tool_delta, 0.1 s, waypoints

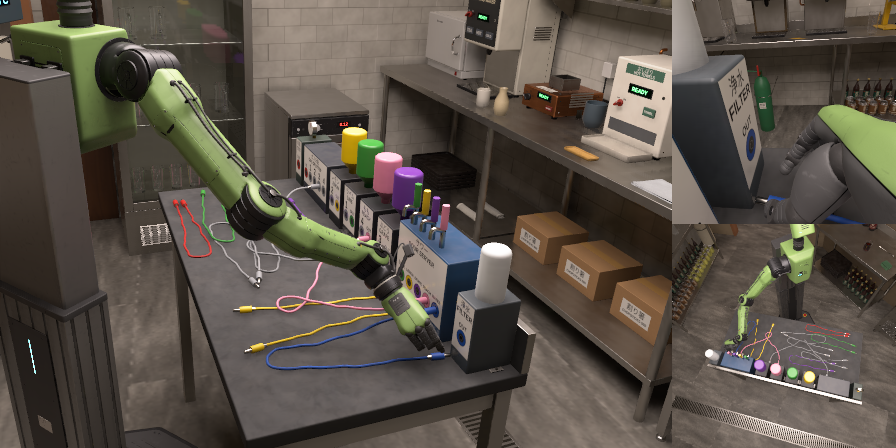R 240 797 1139, 60 79 7, 18 -4 -98, 17, tips 15 24 124, 15 69 125, 6 44 75, -10 40 66. Base. Camera 845, 2 42 91, 100 -4 0

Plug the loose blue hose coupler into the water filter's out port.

R486500519504497502499t500501500i501500500m500500500r500500500 B500500501
